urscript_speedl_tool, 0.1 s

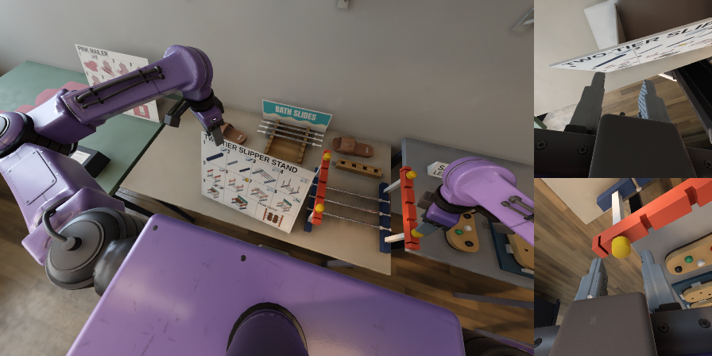R 449 507 114, 23 96 -18, 62 0 78, 40. L -163 436 368, -1 100 0, 63 0 -78, 40. Base. Head 17 63. Camera 751, 0 89 45, 100 0 0

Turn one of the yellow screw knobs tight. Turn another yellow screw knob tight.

speedl(in_tool([-0.056, -0.014, 0.026, -0.02, 0.47, -0.33]), a=5) # right
rq_move(147) # right
speedl(in_tool([0.166, 0.166, 0.030, 0.02, -0.02, -0.63]), a=5) # left
rq_move(147) # left
set_base([0.000, 0.000, 0.00])
set_head([0.00, 0.00])
